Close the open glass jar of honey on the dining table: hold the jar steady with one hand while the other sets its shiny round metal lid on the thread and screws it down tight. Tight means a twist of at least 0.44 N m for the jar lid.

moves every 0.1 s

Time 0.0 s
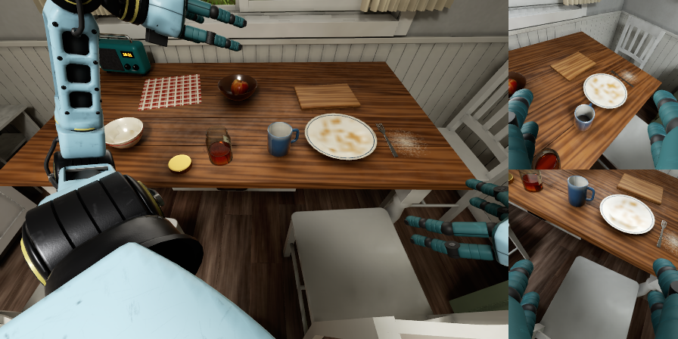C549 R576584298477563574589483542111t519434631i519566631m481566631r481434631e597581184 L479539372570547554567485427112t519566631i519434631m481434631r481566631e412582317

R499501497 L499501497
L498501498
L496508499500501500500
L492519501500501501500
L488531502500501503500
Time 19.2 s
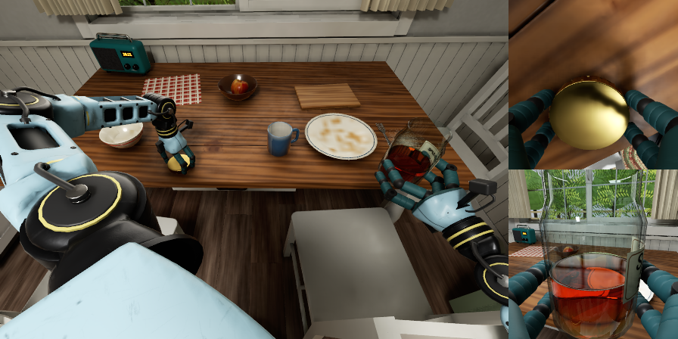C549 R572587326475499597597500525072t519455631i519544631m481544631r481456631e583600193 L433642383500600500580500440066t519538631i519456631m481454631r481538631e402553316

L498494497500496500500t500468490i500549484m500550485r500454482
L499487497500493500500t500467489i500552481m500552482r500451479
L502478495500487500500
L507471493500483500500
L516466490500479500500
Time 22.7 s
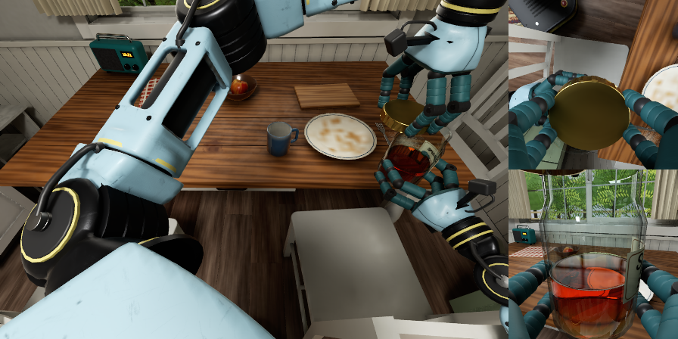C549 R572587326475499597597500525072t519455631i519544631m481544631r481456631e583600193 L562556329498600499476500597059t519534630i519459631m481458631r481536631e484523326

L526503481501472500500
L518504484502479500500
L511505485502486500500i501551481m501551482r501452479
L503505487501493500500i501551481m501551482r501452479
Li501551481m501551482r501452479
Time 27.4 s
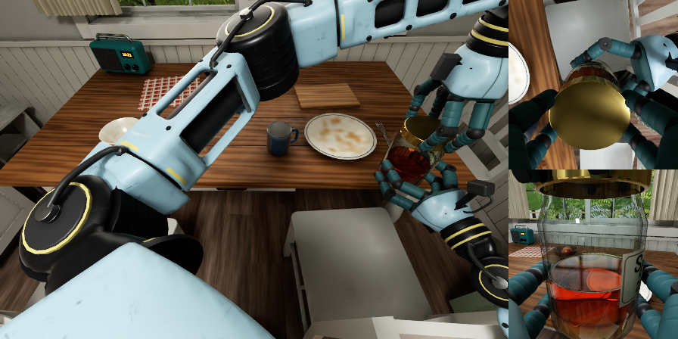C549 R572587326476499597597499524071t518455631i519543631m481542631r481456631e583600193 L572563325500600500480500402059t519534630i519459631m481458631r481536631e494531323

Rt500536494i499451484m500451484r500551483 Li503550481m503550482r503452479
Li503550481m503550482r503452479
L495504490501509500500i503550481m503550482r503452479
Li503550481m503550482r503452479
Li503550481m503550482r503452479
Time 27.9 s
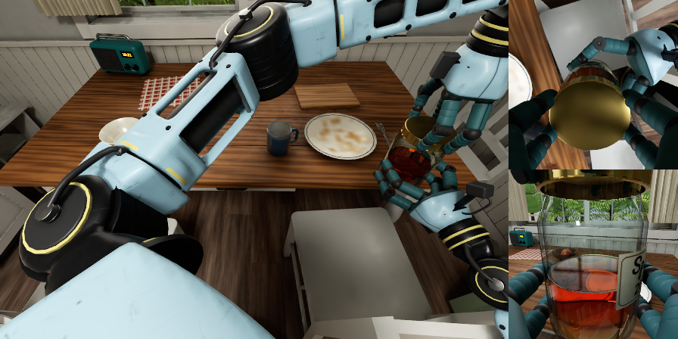C549 R572587326477497597597499523070t518456631i519543631m481542631r481456631e583600193 L572563325500600500474500403058t520534630i519459631m481458631r481536631e493531324

Li503550481m503550482r503452479
Rt500518498i500473496m500473496r500528496 Li503550481m503550482r503452479
R498498498t501500500i500500501m500499500r500499500 Li503550481m503550482r503452479
Rt500498500i500502500m500502500r500498500 Li503550481m503550482r503452479
Rt500496500i500504500m500504500r500496500 Li503550481m504550482r503452479
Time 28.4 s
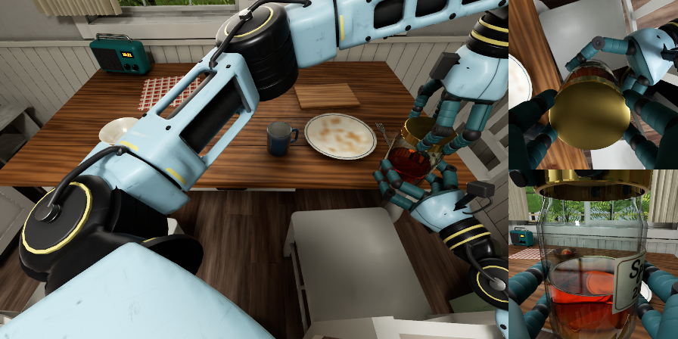C549 R572587326476497597597499524073t518454631i519544631m481543631r481454631e583600193 L572563324500600500473500404059t519534630i519459631m481458631r481536631e493531324

Rt500490500i500511500m500512500r500491500 Li503550481m504550482r503452479
R496499497t500482500i500517500m500519500r500482500 Li504550481m504550482r503452479
R496499495t500486500i500514500m500515500r500485499 L495501489i504550481m504550482r503452479
R498499491t500494499m500508500r500493499 L495501490i504550481m504550482r503452479
R500498485t501501500 L493502495i504550481m504550482r503452479
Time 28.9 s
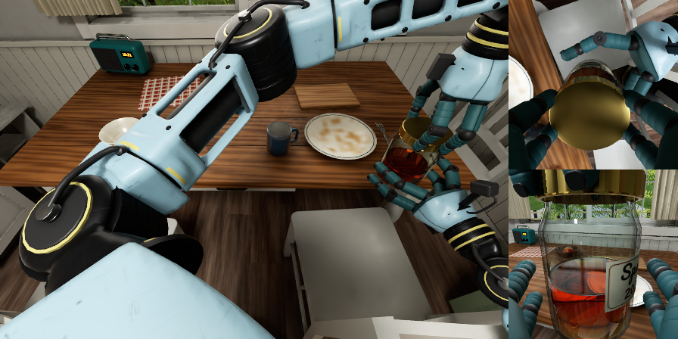C549 R572587325475499597597500525107t518437631i519561631m481561631r481437631e583600192 L571564325500600500471500404059t519534630i519459631m481458631r481535631e493531324

R502498477 L490503501501503501500i504550481m504550482r503452479
R504498472 L483507509501501501500i504550481m504550482r503452479
R504499470t500501500 L475513517501497500500i504550481m504550482r504452479e496509506
R504499473 L466518523501494500500i504550481m504550482r504452479e486512512
R502499479 L458525527501490500500i504550481m504550482r504452479e479515516
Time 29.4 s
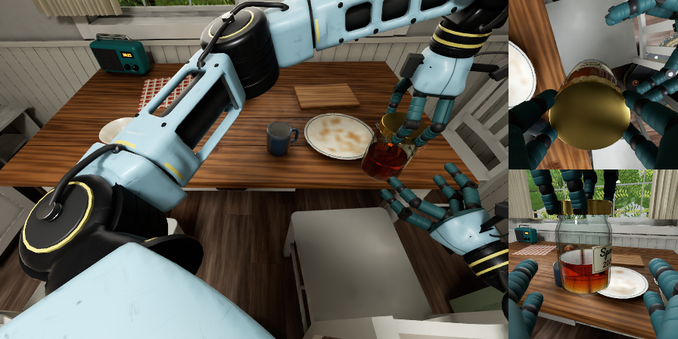C549 R575587315475499597597500525106t519439631i519562631m481561631r481439631e584599182 L565568335500600500477500403059t519534630i519459631m481458631r481535631e486533330

R500499486 L453529528501487500500i504550481m504550482r504452479
L451533529501486501500i504550481m504550482r504452479
L449533529500485501500i504550481m504550482r504452479
L448532530500485501500i504550481m504550482r504452479
L446530529500486501500i504550481m504550482r504452479
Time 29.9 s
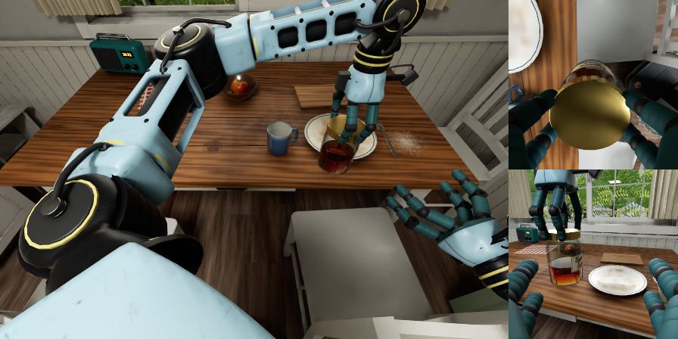C549 R575587311475499597597500525106t519439631i519562631m481561631r481439631e584599178 L548580349500600500498500400059t519534630i519459631m481458631r481535631e466540338

L444526529500487501500i504550481m504550482r504452479
L442523527500488500500i504550481m504550482r504452479
L440519525500489500500i504550481m504550482r504452479
R499499498 L438517525500490500500i504550481m504550482r504452479
L438516525500490501500i504550481m504550482r504452479
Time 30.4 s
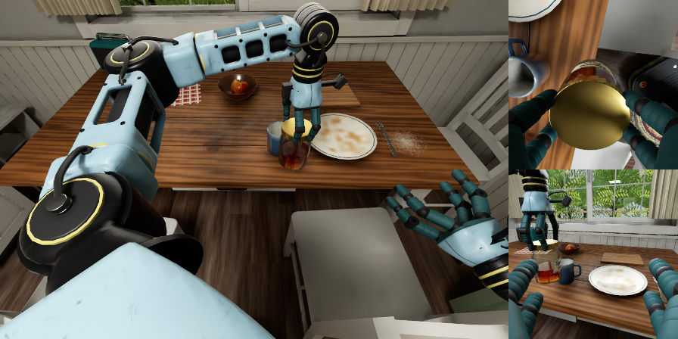C549 R575587311475499597597500525106t519439631i519562631m481561631r481439631e584599178 L522592364501600500518500402059t519534630i519459631m481458631r481535631e443546339

R499499498 L437516526500490501500i504550481m504550482r504452480
L437515525500490501500i504550481m504550482r504452480
L437515525500490501500i504550481m504550482r504452480
L437515525500490500500i504550481m504550482r504452480
L437515525501490500500i504550481m504550482r504452480
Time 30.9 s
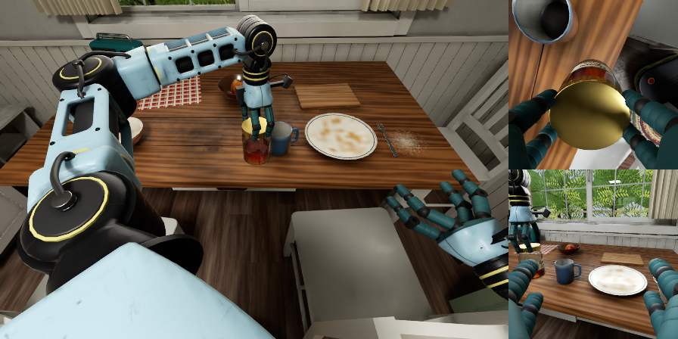C549 R576587311475499597597500525106t519439631i519562631m481561631r481439631e584599179 L496599376500600500533499405059t519534630i519459631m481458631r481535631e425550334

L436516525501490501500i504550481m504550482r504452480
L440517524501490501500i504550481m504550482r504452480
L446518521500491501500i504550481m504550482r504452480
L456520517500493500500i504550481m504550482r504452480
L468521511500495500500i504550481m504550482r504452480
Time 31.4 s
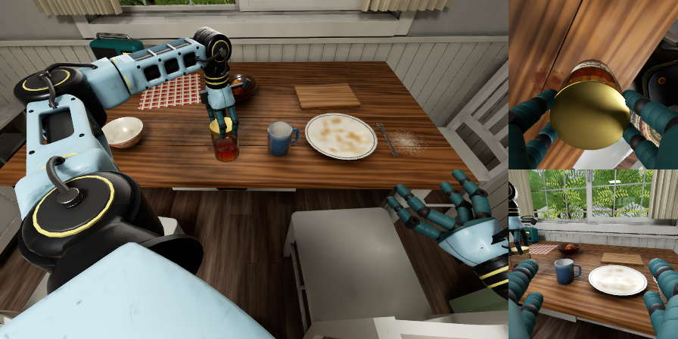C549 R576587311475500597597500525106t519439631i519562631m481561631r481439631e585599179 L473607387500600500545499411059t519534630i519459631m481458631r481535631e415552327

L480521506i504550481m504550482r504452480
L489519501i504550481m504550482r504452480
L495514499501499501500i504550481m504550482r504452480
L498508497i504550481m504550482r504452480
L499503497i504550481m504550482r504452480
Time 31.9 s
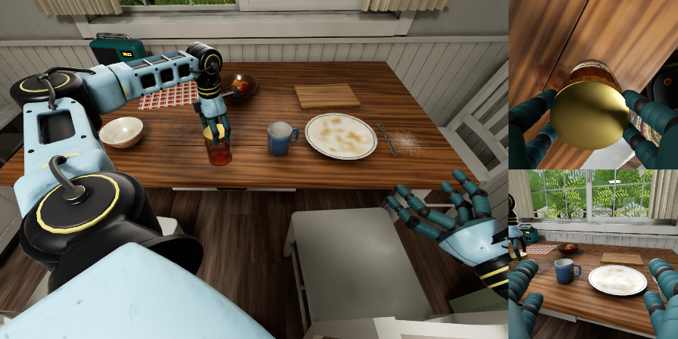C549 R576587311475500597597500525106t519439631i519562631m481561631r481439631e584599178 L468615389500600500548500412059t519534630i519459631m481458631r481535631e414552327

L499501497i504550481m504550482r504452480
Li504550481m504550482r504453480
Lt499469491i504550481m504550482r504453480
Li504550481m504550482r504453480
Li504550481m504550482r504452480
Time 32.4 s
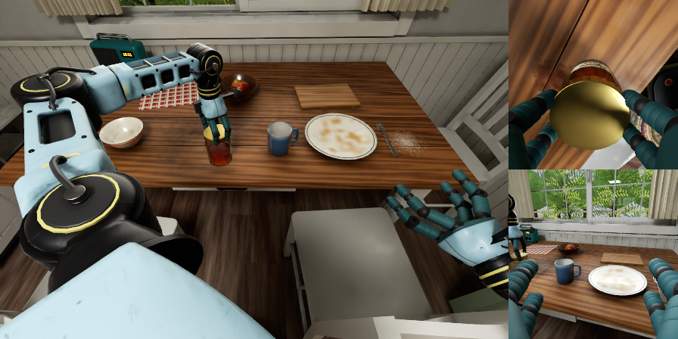C549 R576587312475499597597500525106t519439631i519562631m481561631r481439631e584599179 L468615389499600500548500412059t519534630i519459631m481458631r481535631e414552327

Li504550481m504550482r504452479
Li504550481m504550482r504452479
R499499498 Li504550481m504550482r504453480
R500499498 Li504550481m504550482r504453480
Li504550481m505550482r504452480
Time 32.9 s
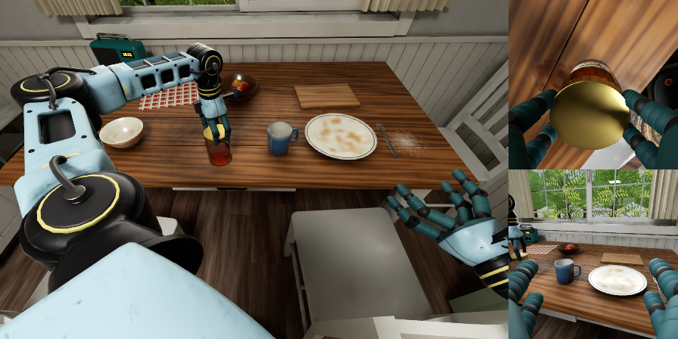C549 R576587312475499597597500525106t519439631i519562631m481561631r481439631e584599179 L468615389500600500548500412059t519534630i519459631m481458631r481535631e414552327

R500500498 Li504550481m505550482r504452479
Li504550481m505550482r504452479
Li505550481m505550482r504453480
Li505550481m505550482r504453480
L499502497t499476495i503540489m503540490r503462488
Lt499492499i501514499m501514499r501486498
L499501497t500501500i500499500m500499500r500501500
Lt500503500i500497500m500497500r500503500
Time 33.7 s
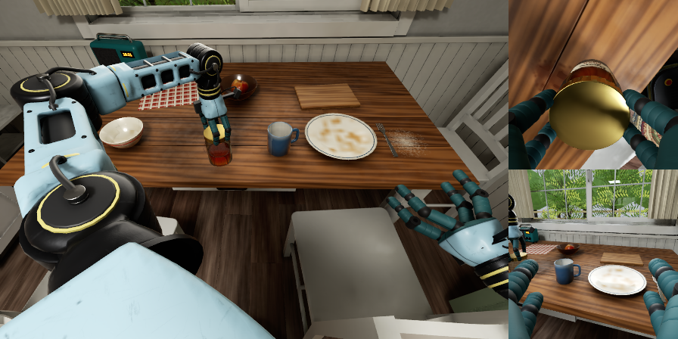C549 R576587312475499597597500525106t519439631i519562631m481561631r481439631e584599179 L468615389500600500548500412061t519535630i519457631m481456631r481536631e414552327

L499501498t500505500i500496500m500496500r500505500
L499499498t500520500i500484500m500484500r500519500
L499496498t499519500i500482499m500482499r500519499
L499488497t499513500i500490500m500491500r500513500
L499479496t499503500i500501500m500502500r500504500
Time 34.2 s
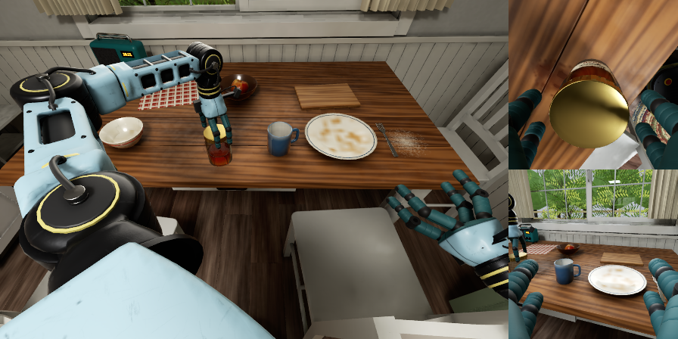C549 R576587311475499597597500525106t519439631i519562631m481561631r481439631e584599179 L468614389499600500548500412097t519555631i519441631m481440631r481554631e414552327

L499468493
L498461488
L497459484
L497461482
L497470483
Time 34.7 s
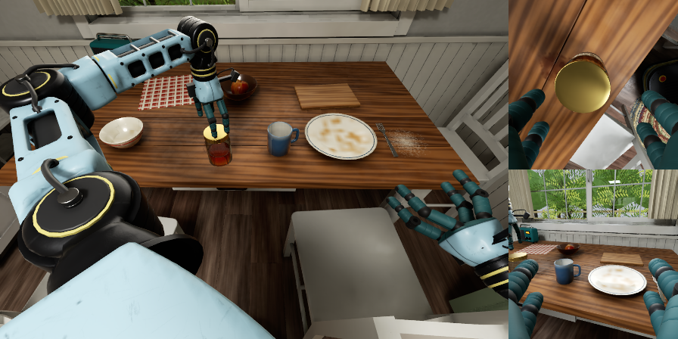C549 R576587312475499597597500525106t519439631i519562631m481561631r481439631e584599179 L468601386500600501548501412093t518554631i519445631m481445631r481554631e411551325

L498478486
L498488490
hold
hold
hold
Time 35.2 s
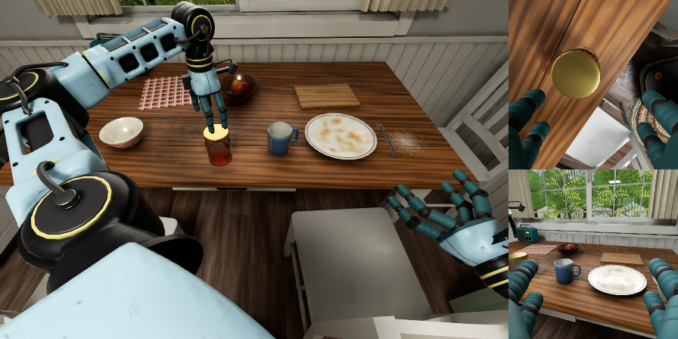C549 R576587312475499597597500525106t519439631i519562631m481561631r481439631e584599179 L467593382499600500548500412093t518554631i519446631m481446631r481554631e409551324

hold
hold
hold
hold
hold
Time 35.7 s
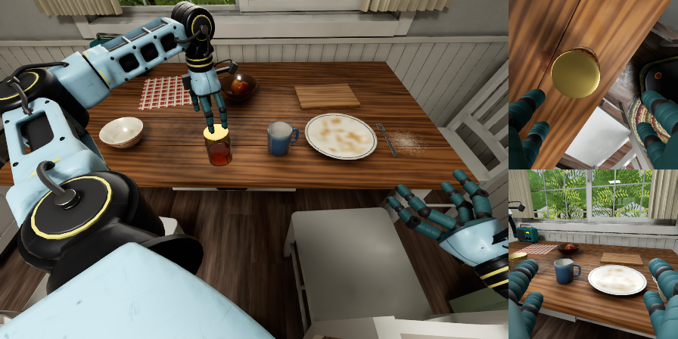C549 R576587312475499597597500525106t519439631i519562631m481561631r481439631e584599179 L467593382499600500548500412093t518554631i519446631m481446631r481554631e409551324

hold
hold
hold
hold
hold
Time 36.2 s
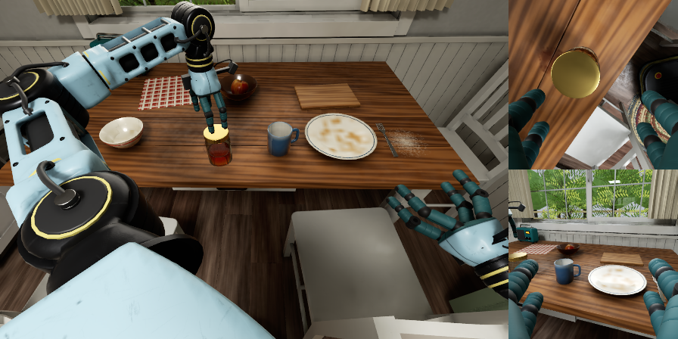C549 R576587312475499597597500525106t519439631i519562631m481561631r481439631e584599179 L467593382499600500548500412093t518554631i519446631m481446631r481554631e409551324

done
